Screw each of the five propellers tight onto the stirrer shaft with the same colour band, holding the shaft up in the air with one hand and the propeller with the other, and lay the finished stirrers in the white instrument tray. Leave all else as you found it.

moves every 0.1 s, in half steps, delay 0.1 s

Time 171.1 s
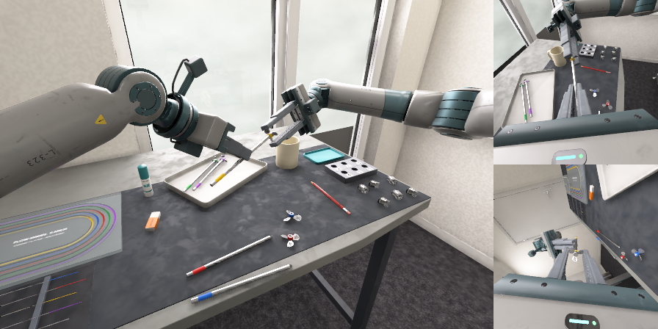C528 R511553386436520426549585481035e619539380 L498557370554561559575497434007e412533264

R500498496407530394500e500460512
R500498496406530392500
R501498497406530392500
R501498497405530390500
R501498497405530390500
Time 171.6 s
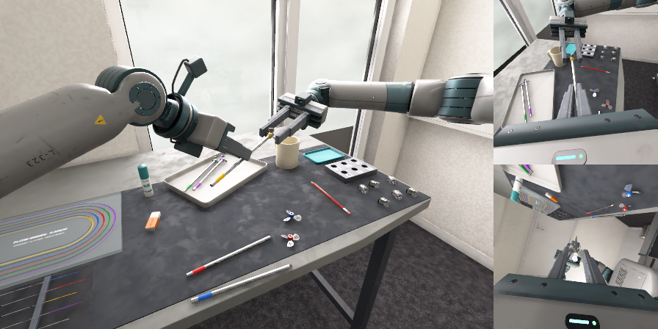C528 R511553386436520426576509436035e620532381 L498557370554561559575497434007e412533264

R500498496405530390500e490464510
R500498496406530392500
R500498496406530392500
R500496496404528393500e484462509
R500496496404530393500
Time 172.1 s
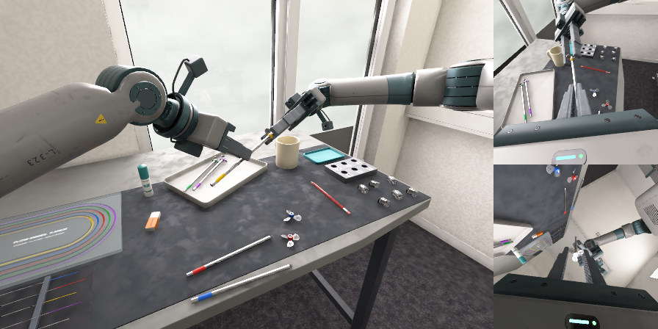C528 R511553386436521426536423447035e621525383 L498557370554561558575497434007e412533264

R500496496403530391500
R500496496405530390500
R500496496406530392500e482460508
R498496496406530392500
R498498496406530392500
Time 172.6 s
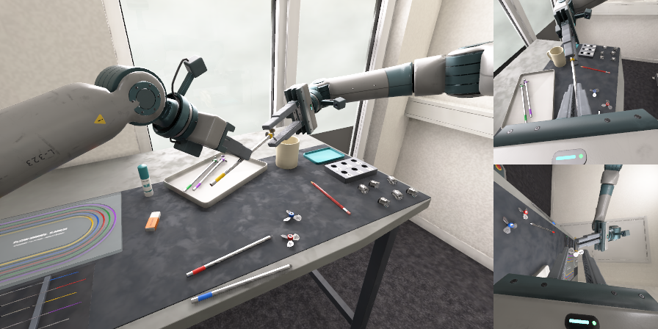C528 R511553386436521426462408507035e619517384 L498556370554561558575497434007e412533264

R498498496406530392500
R500498496405530390500e478462505
R501496497405530390500
R501496497405530390500
R501496497406530392500e470460503
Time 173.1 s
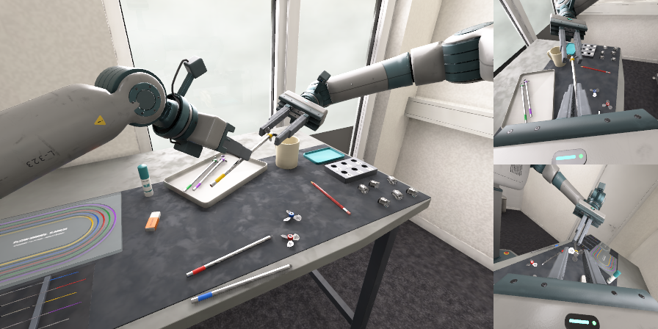C528 R511553386436520426423477560035e617509385 L498557370554561559575497434007e412533264

R500498496406530392500
R500498496406530392500
R500498496405528390500e460458502
R500498496409528397500
R500496496433520425500
